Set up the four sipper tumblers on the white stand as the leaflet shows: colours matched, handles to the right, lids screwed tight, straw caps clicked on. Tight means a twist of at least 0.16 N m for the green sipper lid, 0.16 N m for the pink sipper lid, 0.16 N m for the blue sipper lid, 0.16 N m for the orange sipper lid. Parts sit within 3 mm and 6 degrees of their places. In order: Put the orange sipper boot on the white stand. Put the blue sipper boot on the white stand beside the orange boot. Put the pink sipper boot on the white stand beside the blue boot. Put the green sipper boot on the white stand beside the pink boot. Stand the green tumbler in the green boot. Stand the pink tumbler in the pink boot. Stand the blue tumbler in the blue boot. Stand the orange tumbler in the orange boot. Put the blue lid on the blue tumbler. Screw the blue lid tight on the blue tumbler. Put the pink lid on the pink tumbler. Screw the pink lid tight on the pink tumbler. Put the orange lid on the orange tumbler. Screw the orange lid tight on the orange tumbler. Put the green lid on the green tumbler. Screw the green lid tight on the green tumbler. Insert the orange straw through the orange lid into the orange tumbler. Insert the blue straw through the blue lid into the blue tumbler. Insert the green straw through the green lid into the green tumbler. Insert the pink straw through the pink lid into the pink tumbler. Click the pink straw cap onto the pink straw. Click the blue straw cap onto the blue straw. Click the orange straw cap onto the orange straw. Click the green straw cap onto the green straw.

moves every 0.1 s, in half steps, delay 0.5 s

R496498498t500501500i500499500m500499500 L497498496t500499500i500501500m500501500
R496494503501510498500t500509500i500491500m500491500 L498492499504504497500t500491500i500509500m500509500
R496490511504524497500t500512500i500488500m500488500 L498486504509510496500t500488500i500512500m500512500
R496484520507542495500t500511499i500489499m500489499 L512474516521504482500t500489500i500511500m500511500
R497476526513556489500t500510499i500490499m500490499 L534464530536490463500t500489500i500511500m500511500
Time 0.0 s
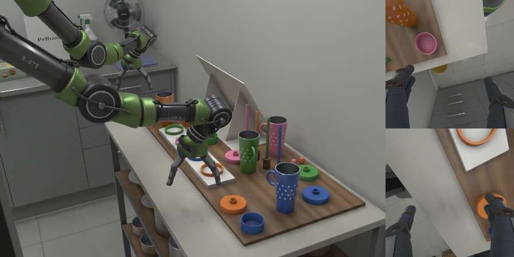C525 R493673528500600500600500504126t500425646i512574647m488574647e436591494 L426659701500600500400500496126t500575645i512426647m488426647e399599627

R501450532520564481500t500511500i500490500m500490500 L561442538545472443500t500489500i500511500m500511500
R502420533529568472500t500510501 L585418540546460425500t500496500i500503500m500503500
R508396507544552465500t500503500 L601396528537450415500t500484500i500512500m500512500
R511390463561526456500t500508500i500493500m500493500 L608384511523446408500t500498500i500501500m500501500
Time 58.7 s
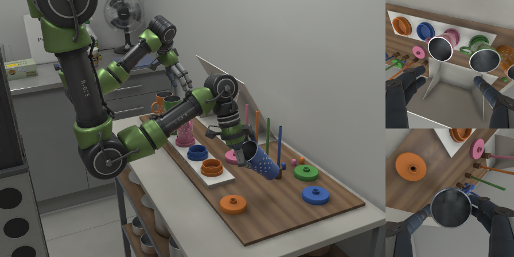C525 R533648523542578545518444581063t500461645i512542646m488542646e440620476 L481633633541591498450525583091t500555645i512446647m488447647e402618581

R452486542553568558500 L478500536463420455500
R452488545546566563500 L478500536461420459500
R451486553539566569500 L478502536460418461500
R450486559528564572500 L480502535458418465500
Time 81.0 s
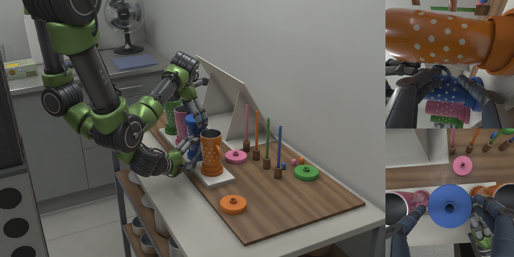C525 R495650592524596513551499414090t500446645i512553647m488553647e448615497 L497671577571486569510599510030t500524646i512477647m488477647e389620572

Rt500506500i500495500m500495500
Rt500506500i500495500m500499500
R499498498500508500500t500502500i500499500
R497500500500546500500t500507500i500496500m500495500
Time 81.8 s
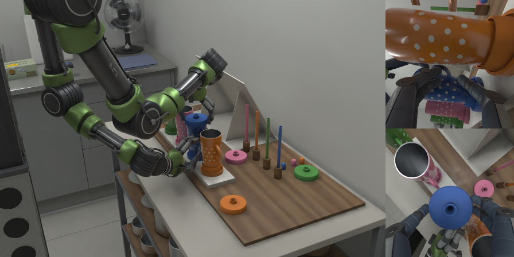C525 R496650592505596527598500481076t500454645i512546647m488547647e458610506 L497671577571486569510599510030t500524646i512477647m488477647e388620572

R494500502502642499500
R495500504503642497500 L500500500
R497500505503634497500
R498498507503596497500
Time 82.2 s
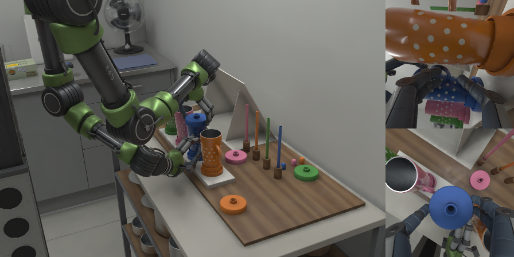C525 R496650592515596522583500445074t500456645i512546647m488547647e453613501 L497671577571486569510599510030t500524646i512477647m488477647e389620572

R498498504503554497500
hold
R499498498500506497500
hold
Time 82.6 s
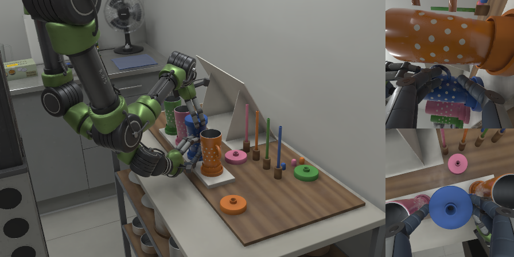C525 R496650592526597503517499402073t500456645i512545647m488546647e446615498 L497671577571486569510599510029t500524646i512477647m488477647e389620572

hold
hold
hold
hold
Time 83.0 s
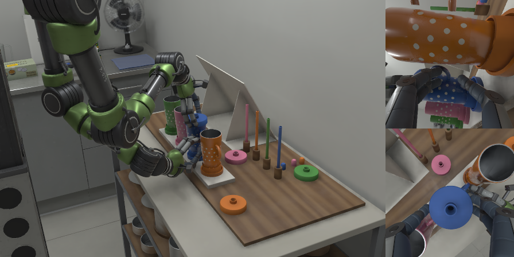C525 R496650593526596494475500403073t500456645i512546646m488547647e444615501 L497671578571486569510599509029t500524646i512477647m488477647e389620572

R497498497
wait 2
R497496497t500507500i500494500m500494500
Rt500501500i500500501m500500501
Rt500499500i500502500m500502500
R499496498500492500500t500497500i500503500m500502500
R497498497500456500500t500496500i500503500m500503500 Li500499500
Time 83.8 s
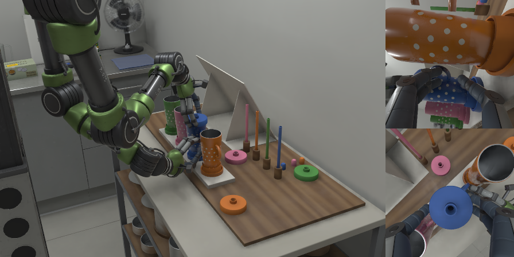C525 R496650593527596493475500403073t500456645i512545647m488547647e444615501 L497671577571486569510599510029t500524646i512477647m488477647e389620572

R498498494500412500500t500491500i500506500m500506500
R498500491500378500500t500493500i500504500m500504500
R499498493501364502500t500496500
R502496496503360500500m500500499
R502496499504358502500
R502496499503356503500
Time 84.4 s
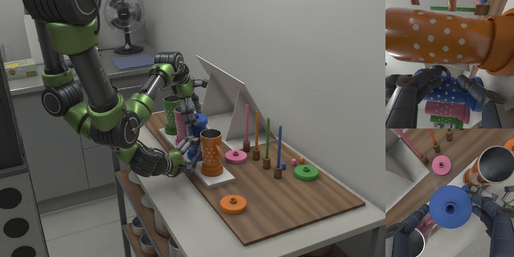C525 R495650593527596495481500402080t500452645i512549647m488549647e444615500 L497671578571486569510599510029t500524646i512477647m488477647e389620572

R502496499503364503500t500504500i500497500m500496500
R500498497500402503500t500505500i500496500m500495500
R499500496500446503500t500505500i500496500m500495500
R497500497t500505500i500496500m500495500
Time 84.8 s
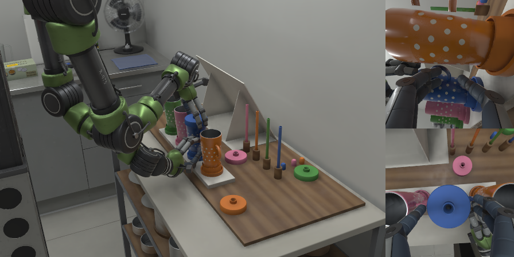C525 R495650592524596513551499414090t500446645i512552647m488553647e448615497 L497671577571486569510599510030t500524646i512477647m488477647e389620572

Rt500505500i500496500m500495500
Rt500505500i500496500m500495500
R499498498500508500500t500499500i500495500m500499500
R497498500500546500500t500501500i500500499
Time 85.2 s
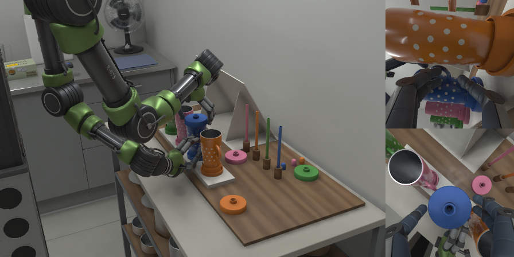C525 R496650592508596527596500472084t500449645i512550647m488550646e457611504 L497672578571486569510599509030t500524646i512477647m488477647e389620572

R496500501500590500500t500506500i500497500m500495500
R493500501500622500500t500513499i500494500m500491500 Li500501500
R493500501500636500500t500516499i500490500m500488500
R493500501502640499500t500514499
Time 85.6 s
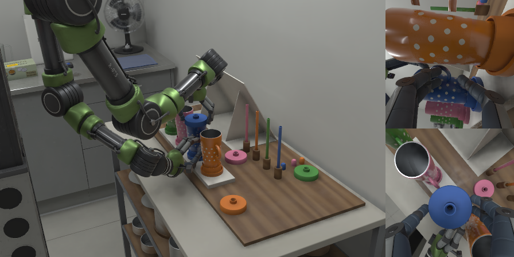C525 R495650592505596527598501481077t500453645i512546647m488547646e458610506 L497671577571486569510599510030t500524646i512477647m488477647e389620572

R494500502502642499500t500515499i500489499m500487499
R497500505502642499500
R498500507503634497500
R498498507503596497500
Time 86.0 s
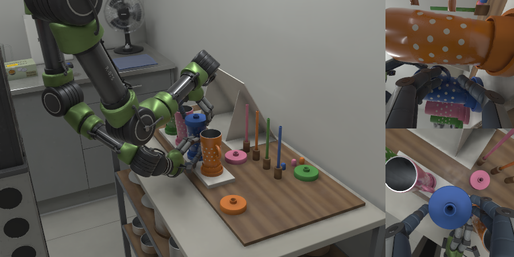C525 R496650592515596522583500444075t500454645i512545647m488546646e453613501 L497671577571486569510599510030t500524646i512477647m488477647e389620572

R497498503503554497500
hold
hold
hold
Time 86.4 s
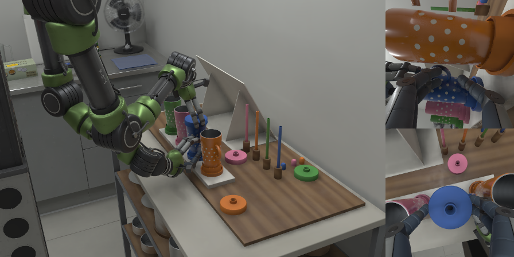C525 R495650592526597503517499402073t500455645i512544646m488546647e446615498 L497671577571486569510599510029t500524646i512477647m488477647e389620572

hold
hold
hold
R499498498t500507500i500494500m500493500
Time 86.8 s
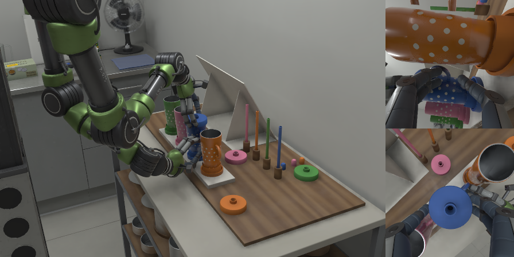C525 R495650593526596493475500403073t500455645i512545646m488546646e444615501 L497671578571486569510599509029t500524646i512477647m488477647e389620572

R499496498t500501500i500500501m500500501
Rt500499500i500502500m500502500
R499496498500492500500t500497500i500503500m500502500
R499498496500454500500t500496500i500503500m500503500
R499500493500412500500t500492500i500506500m500506500
R498500491500378500500m500504500
R499498493502364499500t500496500
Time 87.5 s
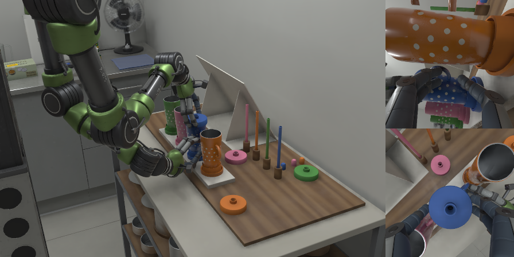C525 R495650593526596493475500403076t500454645i512546647m488547647e444615501 L497671577571486569510599510029t500524646i512477647m488477647e389620572

R501496494503360500500t500499500
R502496496504358502500
R502496499503356503500
R502496499503364503500t500505500i500496500m500497500
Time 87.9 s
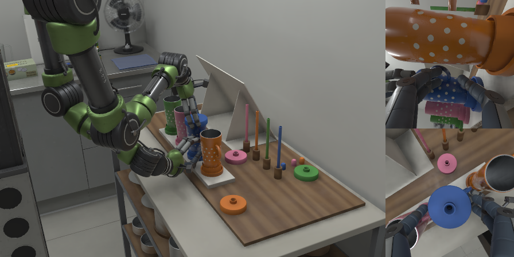C525 R495650592527596500504499400086t500448645i512551647m488552647e445615499 L497671578571486569510599509029t500524646i512477647m488477647e389620572

R502498499503402503500m500496500
R499498498500446503500t500505500i500495500m500496500
R497500497t500505500i500495500m500496500
Rt500505500i500495500m500496500
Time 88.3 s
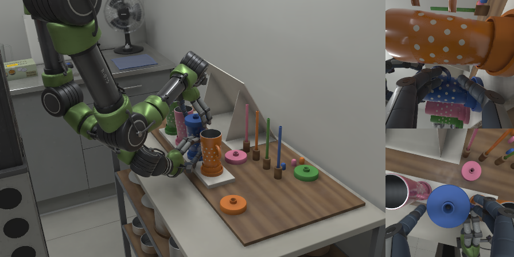C525 R496650592519596520574499433090t500446645i512553647m488553647e449615498 L497671577571486569510599510029t500524646i512477647m488477647e389620572

Rt500505500i500495500m500496500
R499498498500508500500t500500501i500500499m500501500
R497500500500546500500t500505500i500497500m500497500
R496500501500590500500t500511499i500493500m500492500
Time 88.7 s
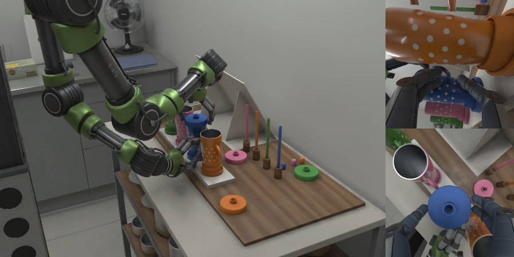C525 R496650592505596528598500480081t500451645i512548647m488549647e458610505 L498672578571486569510599509029t500524646i512477647m488477647e389620572

R493500501500622500500t500515499i500489500m500489500
R492500499500636500500
R493500501502640499500t500514498i500487499m500487499 Li500499500
R494500502502642499500
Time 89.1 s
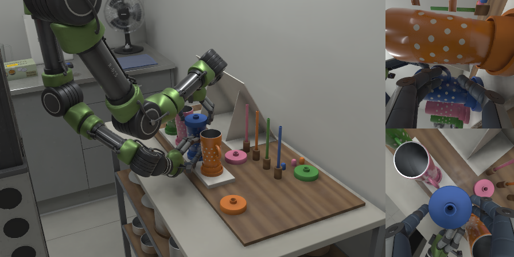C525 R496650592505596527598501478077t500453646i512546646m488548647e458610506 L497671577571486569510599510029t500524646i512477647m488477647e389620572

R497500505503642497500t500514499
R498498507503636497500
R498498507503598497500
R498498504503554497500
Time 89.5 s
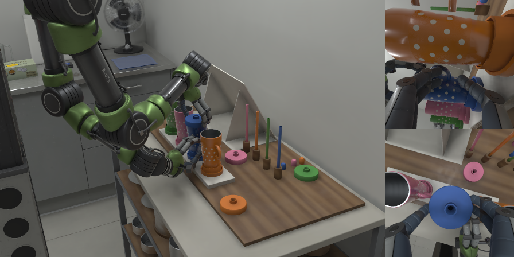C525 R495651592521596516563499423074t500455645i512545646m488547647e450614499 L497671577571486569510599510029t500524646i512478646m488477647e389620572

hold
hold
hold
hold
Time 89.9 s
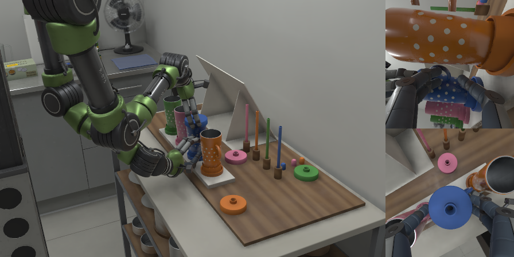C525 R495651592526596496490499401073t500455645i512544646m488546647e445615499 L497671577571486569510599510030t500524646i512477646m488477647e389620572

hold
hold
hold
hold
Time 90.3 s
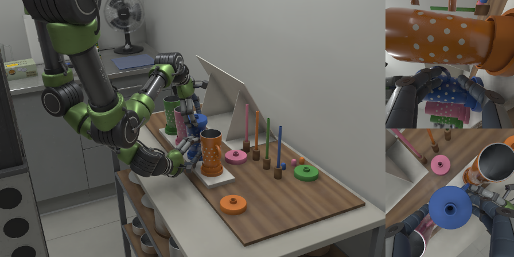C525 R495651593526596493475500403073t500455645i512544646m488546647e444615501 L497671577571486569510599510030t500524646i512477646m488477647e389620572

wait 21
R497496497t500512499i500491500m500491500
Rt500504500i500497500m500496500
Rt500499500i500501500m500501500
R499496498500492500500t500498500i500502500m500502500
R497498497500456500500t500497500i500503500m500503500
R498498494500412500500t500496500i500504500m500504500
R498498491500378500500t500493500i500506500m500506500
R501498492503364500500i500505500m500503500
R502496496503360500500t500497500
R502496499504358502500
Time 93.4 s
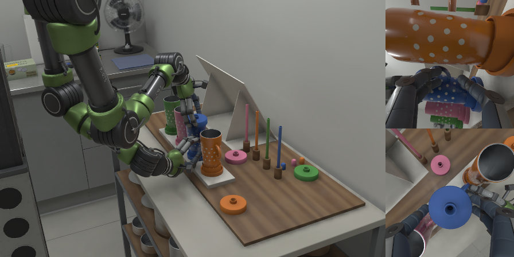C525 R495650593527596493476500403077t500453645i512546646m488548647e444615501 L497671577571486569510599510030t500524646i512477646m488477647e389620572

R502496499503356503500
R502498499503364503500t500505500i500495500m500497500
R500498497503402503500t500506500m500496500
R497498497500446503500t500506500i500495500m500496500
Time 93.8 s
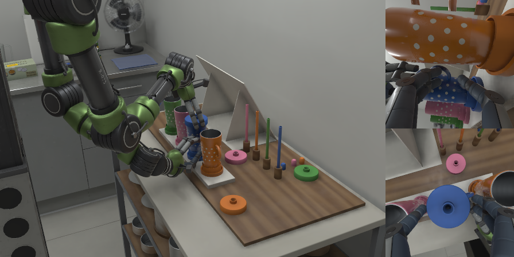C525 R495651592526596507533498406089t500447645i512551647m488553647e446616497 L497671577571486569510599510030t500524646i512477646m488477647e389620572

R497500497t500506500i500495500m500496500
Rt500506500i500495500m500496500
Rt500501500i500495500m500495500
R499498498500508500500t500503500i500498500m500499500
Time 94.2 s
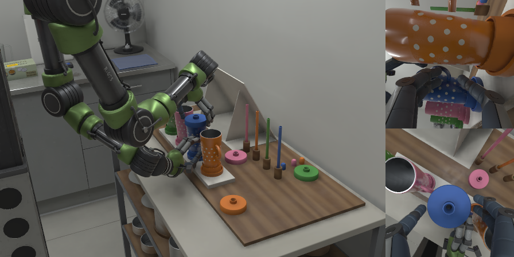C525 R496651592512596525591499459088t500447645i512552646m488552647e455612502 L497671577571486569510599510030t500524646i512477646m488477647e389620572

R497500500500546500500t500508500i500495500m500495500
R496500501500590500500t500514499i500491500m500492500
R494500499500622500500t500515499i500489500m500490500
R492500499500636500500t500515499i500488500m500488500 Li500501500
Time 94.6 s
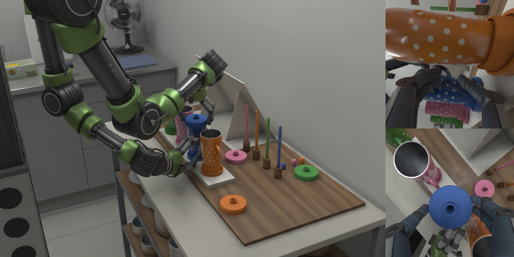C525 R495651592505596527598501481077t500453645i512546646m488548647e458610505 L497671577571486569510599509030t500524646i512477646m488477647e389620572

R493500501502640499500m500488499
R494500502502642499500i500488499
R497500505502642499500
R498500507503636497500
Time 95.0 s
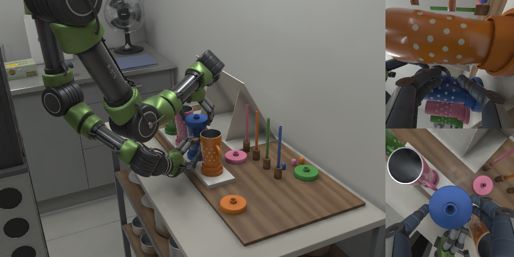C525 R496651592510596525592500461075t500455645i512545646m488547647e455612503 L497672578571486569510599509030t500524646i512476646m488477647e389620572

R498498507503598497500
hold
Li500500501
hold
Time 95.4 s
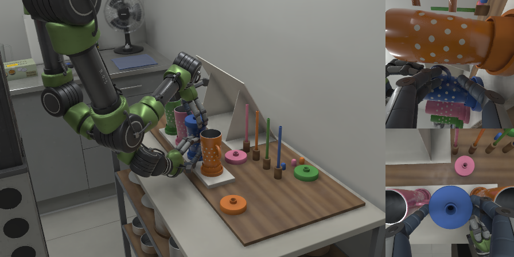C525 R495651592525596509537499407073t500455645i512545647m488547647e447615497 L497671577571486569510599510029t500524646i512477646m488477647e389620572

R497498497502502499500
hold
hold
Li500499500
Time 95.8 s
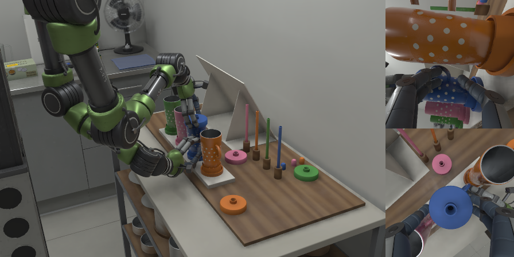C525 R496651593526596494477500403073t500455645i512545646m488547647e444615501 L497671578571486569510599509029t500524646i512477646m488477647e389620572

hold
R499498498t500507500i500494500m500494500
Rt500499500i500499500m500500501
R499496498t500499500i500502500m500502500 Li500499499
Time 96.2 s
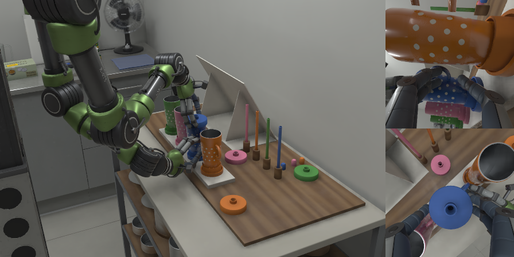C525 R495651593526596494475500403073t500455645i512545646m488547647e444615501 L497671577571486569510599510029t500524646i512477647m488477647e389620572

Rt500498500i500503500m500503500
R497498497500476500500t500497500i500504500m500504500 Li500500499
R498498494500432500500t500492500i500506500m500506500 Li500501500
R498500491500392500500m500503500
R501498492500370500500t500496500 Li500500501
R501498494503362500500
R502496496503358500500
R502496499504358502500
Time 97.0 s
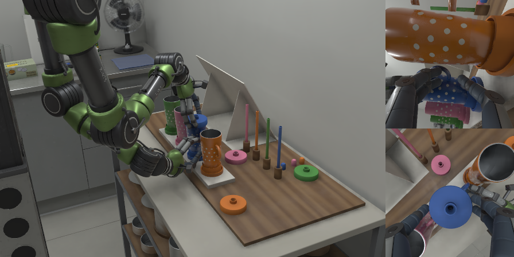C525 R495651593527596494477500403080t500452645i512548647m488550647e444615501 L497671578571486569510599509030t500524646i512477646m488477647e389620572

R502496499503356503500
R502496499503382503500t500506500i500495500m500496499
R500498497500424503500
Rt500506500i500495500m500495500
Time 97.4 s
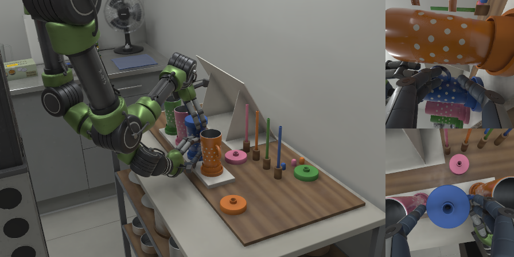C525 R495651592525596510542499409090t500446645i512552647m488553647e447615497 L497671577571486569510599510030t500524646i512477647m488477647e389620572

Rt500506500i500495500m500494500
Rt500506500i500495500m500494500
R499498498500500500500t500501500i500495500m500499500
Rt500503500i500498500m500498500
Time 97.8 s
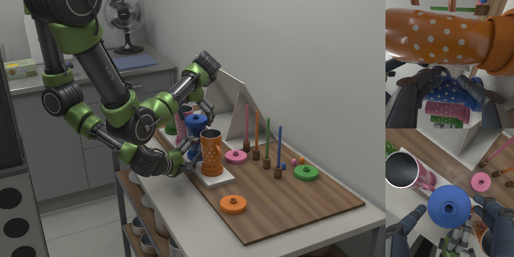C525 R496651592510596526594500466088t500447645i512552647m488552647e456612503 L497671577571486569510599509030t500524646i512477647m488477647e389620572

Rt500509500i500495500m500493500
R497498500500522500500t500515499i500491500m500489500
R496500501500560500500t500515499i500489500m500488500
R493500501500596500500t500515499i500488500m500487500
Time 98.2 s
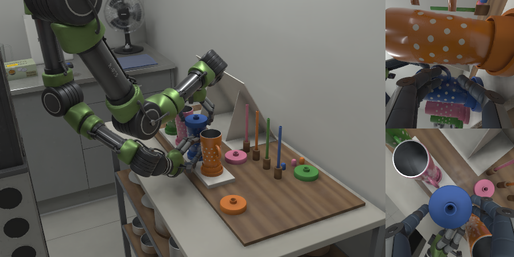C525 R495651592505596527598500481076t500453645i512546647m488547646e458610505 L497671577571486569510599510030t500524646i512477647m488477647e389620572

R492500499500616500500i500488499
R493500501500624500500
R494500502502626499500
R495500504502620499500
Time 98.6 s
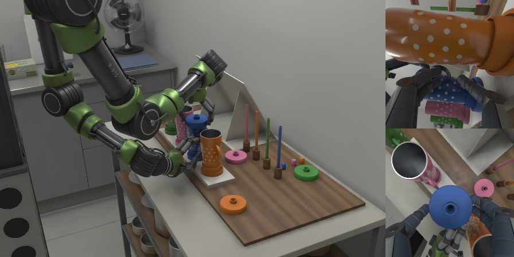C525 R496651592506596527597500475074t500455645i512545647m488546646e458610505 L497672578571486569510599509030t500524646i512477647m488477647e389620572

R497500503503608497500 Li500500499
R497498503503582497500
R496498501503548497500
R497498500502522499500 Li500501500
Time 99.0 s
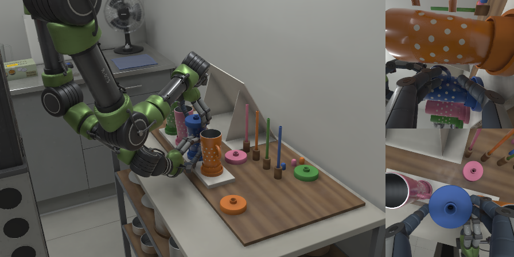C525 R495651592521596516562499422074t500455645i512545647m488546647e450614499 L497671577571486569510599510030t500524646i512477647m488477647e389620572

hold
Li500501501
hold
hold
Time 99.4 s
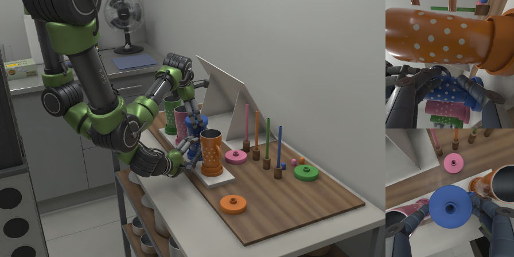C525 R496651592527596503510500400074t500455645i512545647m488546647e445616498 L497671577571486569510599510030t500524646i512476646m488477647e389620572

R497498497500496500500
R497496497500490500500
R497494497
R497494497 L499498498
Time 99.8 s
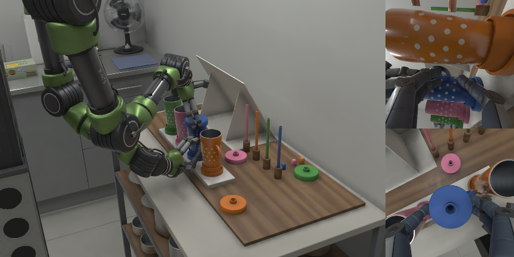C525 R496651593528596501505500400074t500455645i512545647m488546647e445616498 L497671577571486569510599510030t500524646i512477646m488477647e389620572

R497498497 L484498493
R497500497t500511499i500492499m500491499 L466498487
Rt500504500i500497500m500497500 L431496479500504500500
Rt500499500i500501500m500501500 L402492485501508502500
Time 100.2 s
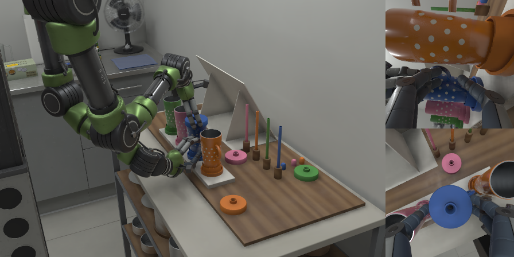C525 R495651592528596502508500400074t500455645i512545647m488546647e445616498 L497671577571486569510599510029t500524646i512477646m488477647e389620572

R496496498t500498500i500502500m500502500 L397488525500514503500
Rt500497500i500503500m500503500 L409486578498514504500
Rt500496500i500504500m500504500 L438494616500504500500
R500496500t500492500i500507500m500506500 L462504624502492496500
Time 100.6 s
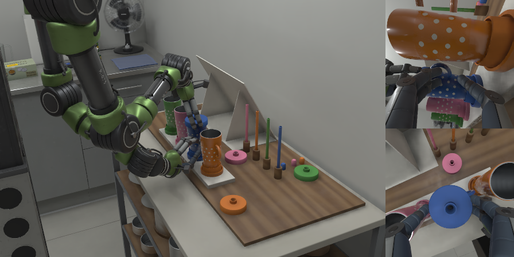C525 R495651592527596503509500400074t500455645i512545646m488546647e445616497 L494671576571486569510599509029t500524646i512477647m488477647e387620573

R502484499t500494500m500504500 L483510602502486496500
R505464496500498500500 L494510572502488496500
R515432496498488504500 L499506540
R530416496494478508500t500498500i500502500m500502500 L498502517502496499500
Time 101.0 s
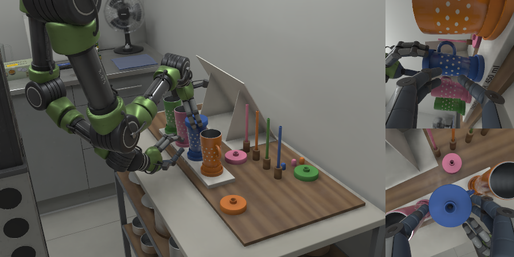C525 R495651592528596503509500400080t500451645i512548647m488549647e445616497 L479670582576489564508599508029t500524646i512477647m488477647e372618582

R561452496490466510500
R590510496489460515500 L498500501
R604568495490458513500
R606598493495458512500
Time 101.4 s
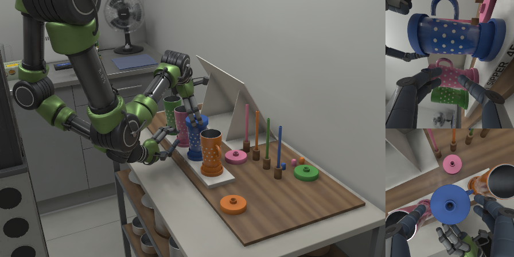C525 R496647592527596503510500400091t500445645i512554647m488553647e445615498 L476671599572487568510599509029t500524646i512477647m488477647e363617580

R597616492500462510500
R587622493504468507500
R576622492507474502500
R563616495507480499500
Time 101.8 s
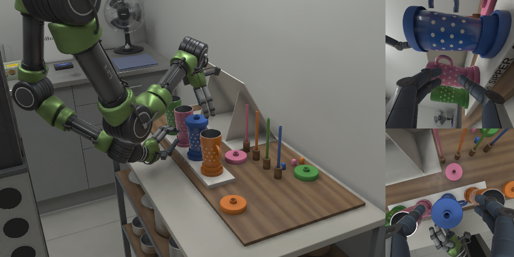C525 R506642592521598502529496404094t500443645i512555647m488555647e452612504 L475671600571486569510599510029t500524646i512477647m488477647e363617579

R545596494506486498500
R526570497506492498500
R510538497
R502516496
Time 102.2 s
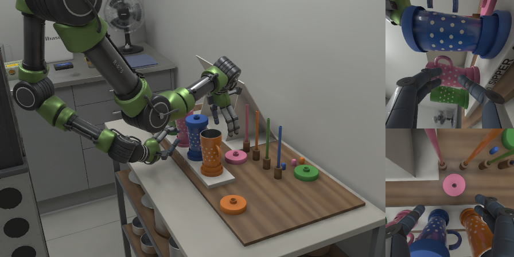C525 R522661592514599505549497413095t500443645i512555647m488555647e464607509 L476672600571486569510599510029t500524646i512477647m488477647e363617579

hold
hold
hold
hold
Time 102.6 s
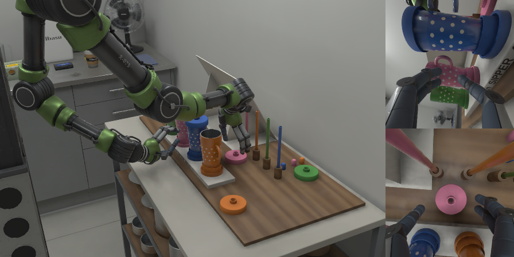C525 R530677591514599509555500417095t500443645i512555647m488555647e472601512 L476672600571486569510599510029t500524646i512477647m488477647e363617579

R499508498
R499518498t500505500i500496500m500497500
R497534497t500506500i500495500m500496500
R497544497i500495500m500496500
